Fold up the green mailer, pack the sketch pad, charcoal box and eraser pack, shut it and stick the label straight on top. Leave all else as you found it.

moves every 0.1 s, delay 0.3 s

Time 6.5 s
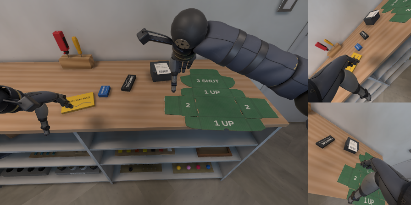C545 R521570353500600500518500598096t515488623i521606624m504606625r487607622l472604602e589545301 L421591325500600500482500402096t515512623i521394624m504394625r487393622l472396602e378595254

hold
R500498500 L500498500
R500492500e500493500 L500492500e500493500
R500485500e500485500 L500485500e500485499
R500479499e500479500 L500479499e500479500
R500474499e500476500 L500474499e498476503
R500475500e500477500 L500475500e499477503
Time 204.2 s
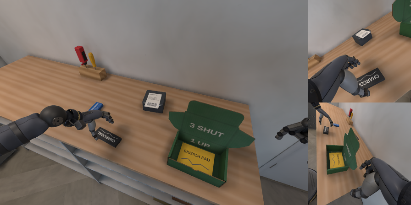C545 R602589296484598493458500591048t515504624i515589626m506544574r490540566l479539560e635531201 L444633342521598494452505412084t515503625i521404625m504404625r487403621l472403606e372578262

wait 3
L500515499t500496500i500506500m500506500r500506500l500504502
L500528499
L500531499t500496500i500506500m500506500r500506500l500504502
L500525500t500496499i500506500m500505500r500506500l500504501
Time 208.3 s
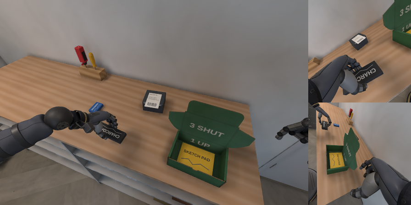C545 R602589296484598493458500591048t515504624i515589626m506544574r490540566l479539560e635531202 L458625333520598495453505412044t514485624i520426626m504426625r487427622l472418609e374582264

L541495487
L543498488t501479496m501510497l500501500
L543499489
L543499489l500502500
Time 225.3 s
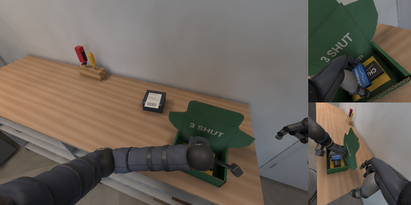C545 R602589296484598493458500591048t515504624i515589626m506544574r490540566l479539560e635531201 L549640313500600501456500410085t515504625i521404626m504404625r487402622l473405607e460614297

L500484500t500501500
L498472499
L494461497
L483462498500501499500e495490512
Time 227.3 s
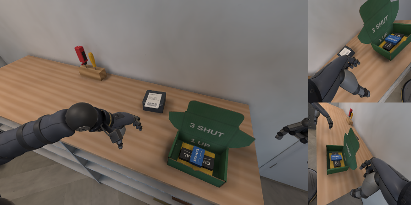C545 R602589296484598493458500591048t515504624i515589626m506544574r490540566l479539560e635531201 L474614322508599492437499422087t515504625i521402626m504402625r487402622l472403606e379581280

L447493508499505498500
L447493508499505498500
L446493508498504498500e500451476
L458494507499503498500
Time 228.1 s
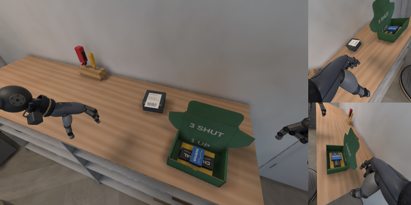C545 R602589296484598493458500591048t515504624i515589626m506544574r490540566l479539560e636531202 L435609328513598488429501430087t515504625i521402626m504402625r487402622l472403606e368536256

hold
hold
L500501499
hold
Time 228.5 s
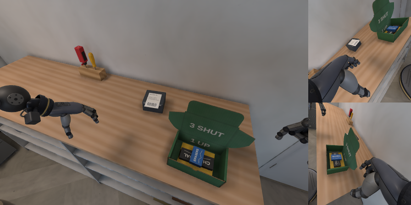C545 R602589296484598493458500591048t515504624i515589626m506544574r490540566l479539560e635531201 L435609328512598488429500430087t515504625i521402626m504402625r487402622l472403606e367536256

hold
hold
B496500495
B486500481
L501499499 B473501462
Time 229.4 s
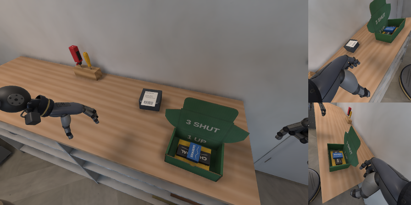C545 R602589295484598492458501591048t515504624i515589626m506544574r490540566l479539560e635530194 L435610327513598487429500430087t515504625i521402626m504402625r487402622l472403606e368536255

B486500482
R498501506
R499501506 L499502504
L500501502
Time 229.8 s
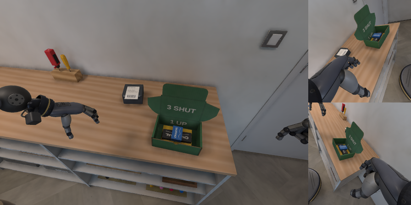C545 R602589296484598493458500591048t515504624i515589626m506544574r490540566l479539560e635530202 L435609328512599488428501430087t515504625i521402626m504402625r487402622l472403606e367536258

hold
hold
hold
hold
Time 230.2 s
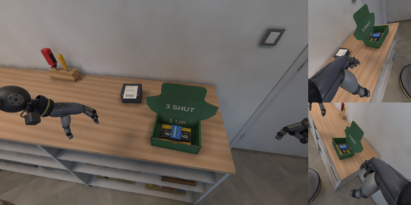C545 R602589296484598492458500591048t515504624i515589626m506544574r490540566l479539560e635531201 L435609327512598488428500430087t515504625i521402626m504402625r487402622l472403606e367536255

hold
hold
hold
Rt509506501i500506499m500500504
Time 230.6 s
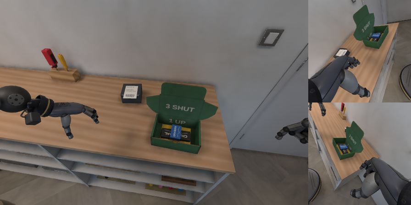C545 R602589296484598493458500591048t515504624i515589626m506544574r490540566l479539560e635531201 L435609327512598488428500430087t515504625i521402626m504402625r487402622l472403606e368536256

Rt539527497i502522494m499505525r500498510l501499503
Rt555552482i507539484m497543550r497519543l498504523
Rt544571463i508541478m497596532r492567551l490535543
Rt505575453i509531479m496600501r493600521l484572530
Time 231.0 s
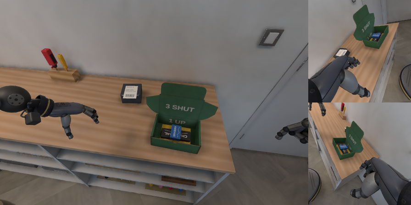C545 R602589296484598493458500591046t521507625i515593625m506543577r490540566l479539560e635531202 L435609327512598488428500430087t515504625i521402626m504402625r487402622l472403606e368536256

Rt487551465i505515487m503565478r495584489l484574505
Rt483525484i503506494l488546486
Rt490507497i501502497m502507493r500512489l497515490
R499500501t494503500r500504495l498507493 L501499501
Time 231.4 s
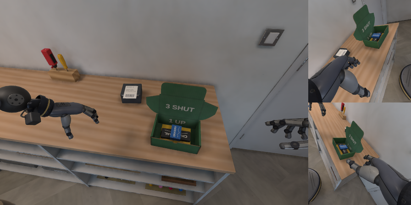C545 R602589296484598493458500591036t572589583i525640601m502641613r483620616l468590604e635531201 L435609327512598488428500430087t515504625i521402626m504402625r487402622l472403606e368536256

R489498512503502499500m500502498l499506494 L512493511505508496500
R475497526506504499500l499504495 L526486524510518491500
R468497532507504498500t501500500 L532483531512522490500
R471498531506504498500 L530485530512521490500
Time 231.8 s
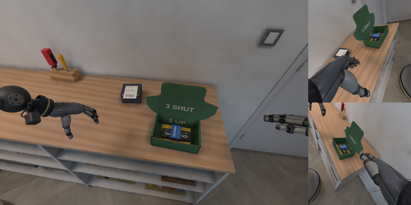C545 R601589297484598493459500591030t557603575i527643597m504653602r482644598l461620588e636532203 L435609328513599488428501431087t515504625i521402626m504402625r487402622l472403606e367539258

R473497530507505499500e506583542 L529485529512520490500
R472496531508506499500t499500500e495582554 L532483529513522490500
R467495534508506498500t498501500 L535481532514524489500
R464496537508506498500 L535482535514525488500
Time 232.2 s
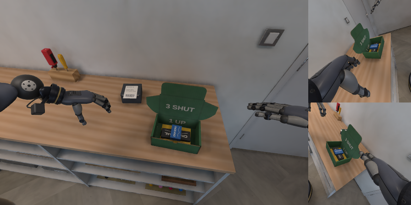C545 R589588309486599503464493593030t557603575i527643597m504654602r482645597l460622585e641558217 L449602340525597499412523458087t515504625i521402626m504402625r487402622l472403606e370560270

R463495538509505498500t500501500 L535483537514525488500
R465496536509505498500t500500499 L536482536514525488500
R465497533508506498500t501500500 L537481534514524488500
R463500528508508498500t499500500 L537481534514524489500
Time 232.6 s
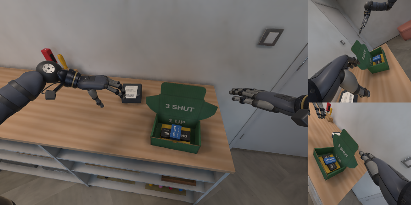C545 R575586325489598515472482594030t556604575i527643597m504654602r482645597l460623585e634580243 L464594355542590506410543497087t515504625i521402626m504402625r487402622l472403606e386580291

R459505522509510499500 L532484531513522490500e556488544
R455510515509512499500 L519491518508513494500
R452512510508514500500t498501500
R450512507509514500500
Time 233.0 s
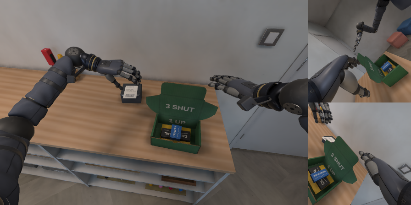C545 R559585339494596527482472594030t557603574i527643597m504654602r482645597l460623585e621588264 L480585370560580505425554538087t515504625i521402626m504402625r487402622l472403606e411581312

R450512507509514500500
R452513509508515500500
R459512509507513500500
R476507505505507500500
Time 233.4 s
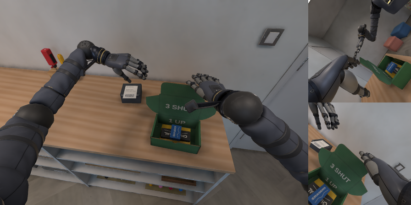C545 R539590344501592540500460592029t555604574i527643597m504654602r482645597l460623585e601598278 L483584372563578504430554546087t515504625i521402626m504402625r487402622l472403606e413580314

hold
hold
R502499499500500500500
hold
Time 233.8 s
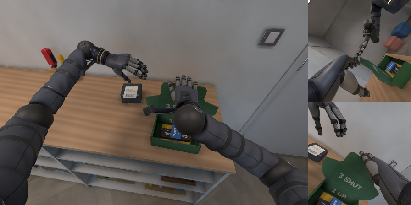C545 R526594346507588546514453587029t555604574i527643597m504654602r482645597l460623585e588601283 L483584372563578504429554546087t515504625i521402626m504402625r487402622l472403606e414580314

R499500501
hold
hold
L500499500
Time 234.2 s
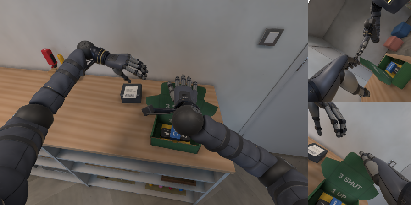C545 R525594346507588547514453587029t555604574i527643597m504654602r482645597l460623585e587601283 L483584372563578505429554546087t515504625i521402626m504402625r487402622l472403606e413580314

hold
hold
R500507498 Lt500503500i500497500m500497500r500497500l500496498
R499512494e504503494 Lt500508498i500492498m500491500r500493500l500493496
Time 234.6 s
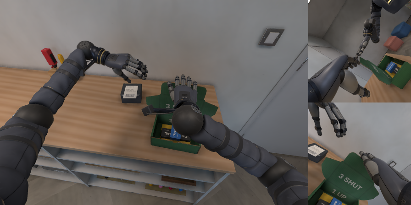C545 R525594347507588547514453587029t555604574i527643597m504654602r482645597l460623585e587601283 L483584373563578505429554546087t515504625i521402626m504402625r487402622l472403606e413580314

R498511488 Lr500493500l499493496
R496506482 Lr500495500
R495504479
R495503478
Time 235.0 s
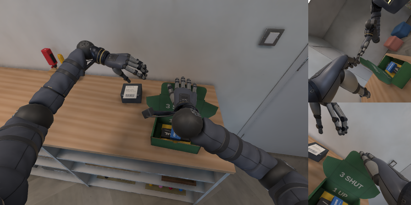C545 R525597345507588547514453587029t555604574i527643597m504654602r482645597l460623585e589603281 L483584373563578505429554546096t515509624i521397625m504397626r487397622l473400605e413580314

R495504479r500499501
R496505481
R497507484498500500500r501499502
R497508487496500500500e498503499
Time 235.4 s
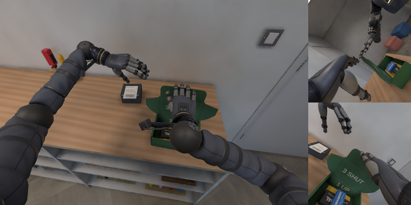C545 R523599336507588547514452587030t555604574i527644596m504654602r482646596l460623585e587606279 L483584373563578505429554546096t515512623i521394624m504394625r487393622l472399604e413580314

R498511489493500500500m500499501
R498514490489499501500i500497503r501496505
R498518488485499502500i500497504m500497504
R498524488482500502500i501496505r501493509
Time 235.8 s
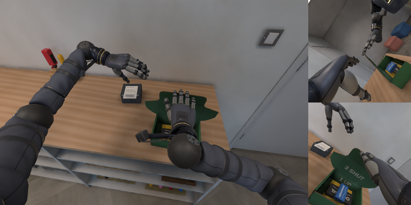C545 R522601330507589546514454588031t555604574i527646594m504655600r482648594l460623585e586607279 L483584373563578505429554546096t515512623i521394624m504394625r487393622l472399604e413580314

R499531494480500502500m501495506r501491511
R500530502481500503500i500495507m501495506r501492510
R502524509485500503500i500496506m500496505r501494506
R503517512488500502500i500499502m500495505
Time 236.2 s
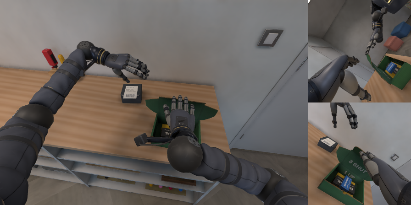C545 R521607324505595532515468594031t555604574i527645594m504656599r482648594l460623585e584611277 L483584373563578505429554546096t515512623i521394624m504394625r487393622l472399604e413580315

R501501504i500502497m501495506r500500499e498496505
R497484493498499501500r499504496e510474524
R496475491m500496504r499504496e526441543
R500474494499500500500e526431543
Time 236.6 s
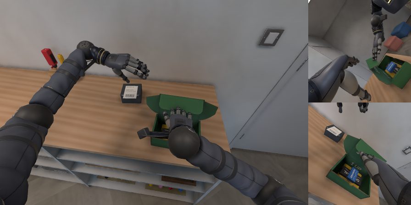C545 R521615326502599514516486598029t555604574i527642599m504654602r483640602l460623585e583612275 L483584373563578505429554546096t515512623i521394624m504394625r487393622l472399604e413580314

R502473497i500502497r500501499e517437532
R503469500500499500500m500499500e512450521
R506464504502496500500m500501499e512464511
R515471509504487500500m500504496e530479493
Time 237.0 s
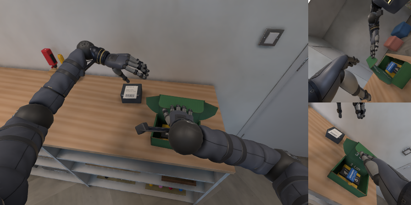C545 R520605322502599514515486598027t555604574i527642600m505650606r482644598l460623585e591587291 L483584373563578505429554546096t515512623i521394624m504394625r487393622l472399604e413580314

R526483514507478501500m500503497e553488471
R534492517510471501500m500502498
R538495517512468502500
R538497517513467502500
